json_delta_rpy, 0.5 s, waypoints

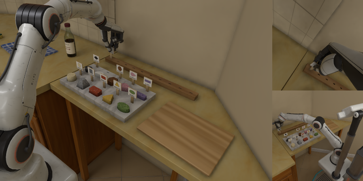R 813 307 91, 5 0 -100, 100 -4 5, 0, tips 21 55 177, 34 77 178, 9 76 178, -14 57 92, -30 56 83. Base. Camera -27 -471 604, 67 46 -58, 59 -80 4

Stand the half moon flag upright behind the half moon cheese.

{"arm": {"position": {"x": -11.4, "y": -8.0, "z": 28.1}, "thumb": {"thumb_x": 1.1, "thumb_y": 11.4, "thumb_z": -3.8}, "index": {"index_x": -1.7, "index_y": -3.8, "index_z": -1.7}, "middle": {"middle_x": -0.4, "middle_y": -4.1, "middle_z": -2.2}, "ring": {"ring_x": 0.1, "ring_y": 0.9, "ring_z": -8.0}, "little": {"little_x": 0.5, "little_y": 2.0, "little_z": -6.9}}, "base": {"forward": -0.1, "left": -0.1, "turn_left": 0.0}}
